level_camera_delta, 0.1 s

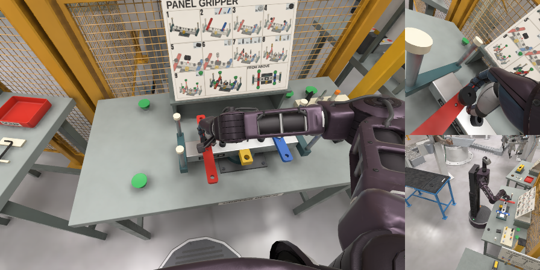R 13 506 336, 0 100 1, -44 -1 90, 29, tips 2 18 103, 21 60 105, 5 59 105, -9 36 47, -18 35 43. Base. Head -8 55. Camera 605, 0 82 57, 100 0 0

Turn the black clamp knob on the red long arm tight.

R499500499500500500525t506487500i500513500m501512500r500499503l500499502 B500500500 E501500
